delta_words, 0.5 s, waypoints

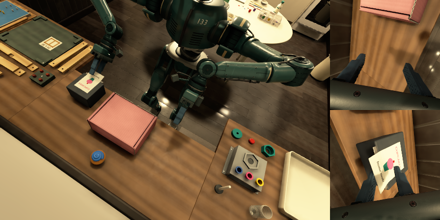R -233 619 541, -38 65 -66, -33 -76 -56, 35. L 146 553 302, -28 80 -52, 40 59 70, 76. Base. Camera 715, 14 85 51, 99 -16 0

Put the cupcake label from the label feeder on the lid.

R right 1 away 2 tipaway 0 close 35 L right 48 up 15 near 54 tipnear 4 tipleft 2 B500500500
